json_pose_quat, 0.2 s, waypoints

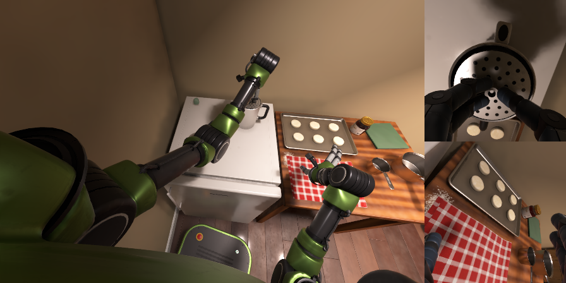R 542 -291 968, 84 -19 -51, 36 -52 78, 126, tips 0 -75 146, 12 74 147, -12 74 147. L 749 45 1022, -1 0 -100, 95 30 -1, 6, tips 0 11 145, 12 -11 146, -12 -13 147. Base. Camera 101 22 1577, 52 18 -83, 32 -95 0
{"right": {"position": [0.542, -0.291, 0.968], "rotation": [0.310, 0.780, 0.383, 0.387], "gripper": 0.126, "thumb": [0.000, -0.075, 0.146], "index": [0.012, 0.074, 0.147], "middle": [-0.012, 0.074, 0.147]}, "left": {"position": [0.749, 0.045, 1.022], "rotation": [0.003, -0.593, -0.805, 0.003], "gripper": 0.006, "thumb": [0.000, 0.011, 0.145], "index": [0.012, -0.011, 0.146], "middle": [-0.012, -0.013, 0.147]}, "base": [0.000, 0.000, 0.000]}

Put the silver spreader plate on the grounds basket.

{"right": {"position": [0.541, -0.291, 0.968]}, "left": {"position": [0.749, 0.045, 1.016], "gripper": 0.000, "thumb": [0.000, 0.004, 0.143], "index": [0.012, -0.005, 0.144], "middle": [-0.012, -0.006, 0.144]}}
